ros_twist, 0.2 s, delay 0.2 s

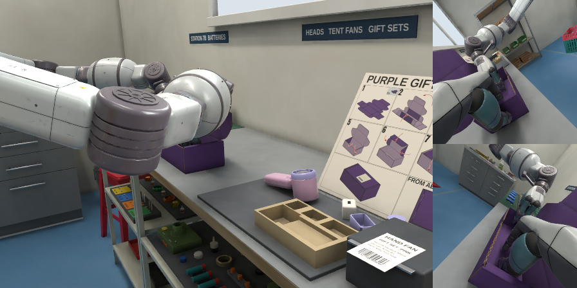R 739 -35 25, 0 10 -100, 2 99 10, 8, tips 21 38 153, 23 79 155, 8 55 93. L 741 111 49, 0 -21 -98, 3 98 -21, 2, tips 22 -41 153, 25 -68 153, 9 -57 78. Base. Camera 283 -1086 368, 44 86 -26, 88 -47 -6

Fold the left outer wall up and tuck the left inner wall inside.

right_twist: {linear: {x: 0.000, y: 0.000, z: 0.000}, angular: {x: 0.00, y: 0.00, z: 0.00}}
right_gripper: {position: 0.009}
right_thumb: {thumb_x: 0.000, thumb_y: 0.000, thumb_z: 0.000}
right_index: {index_x: 0.000, index_y: 0.000, index_z: 0.000}
right_middle: {middle_x: 0.000, middle_y: 0.000, middle_z: 0.000}
left_twist: {linear: {x: 0.001, y: 0.001, z: -0.033}, angular: {x: 0.02, y: 0.00, z: 0.03}}
left_gripper: {position: 0.000}
left_thumb: {thumb_x: 0.000, thumb_y: 0.000, thumb_z: 0.000}
left_index: {index_x: 0.000, index_y: 0.000, index_z: 0.000}
left_middle: {middle_x: 0.000, middle_y: 0.000, middle_z: 0.000}
cmd_vel: {linear: {x: 0.000, y: 0.000}, angular: {z: 0.00}}
